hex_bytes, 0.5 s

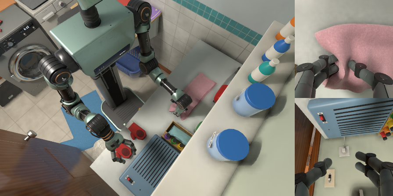R -97 889 38, 53 64 -55, 72 0 69, 45, tips 0 -32 145, 12 31 146, -12 30 146. L 229 1155 358, 6 100 7, 63 -9 77, 18, tips 0 17 145, 12 -18 146, -12 -18 146. Base. Camera 2033, 0 93 37, 100 0 0

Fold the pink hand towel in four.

7FF800803800800800A3E8008008008008008008008008007FE8377F47A07FE802FFF8006A37658009097A48008FE799800800800
